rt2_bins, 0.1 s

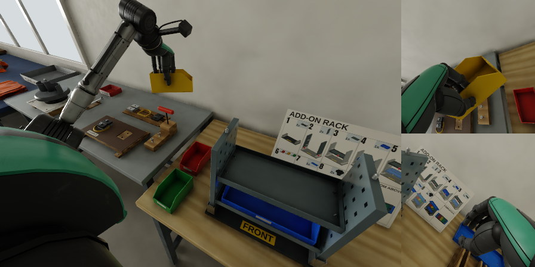R 427 -340 315, 37 12 -92, 88 28 39, 22, tips 15 28 125, 21 65 126, 4 65 125, -13 65 121, -27 67 109. L 481 469 401, 2 2 -100, -89 -45 -3, 0, tips 16 -40 124, 22 -54 125, 4 -52 125, -12 -50 121, -28 -50 110. Base. Head 36 38. Camera 83 50 634, 63 46 -63, 58 -81 -2

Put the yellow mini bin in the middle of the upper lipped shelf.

0 128 128 128 128 128 128 197 128 128 128 128 128 128 128 128 128 128 128 128 128 128 128 128 128 128 128 128 128 255 128 128 128 128 128 128 128 128 128 128 128 128 128 128 128 129 125 133 128 128
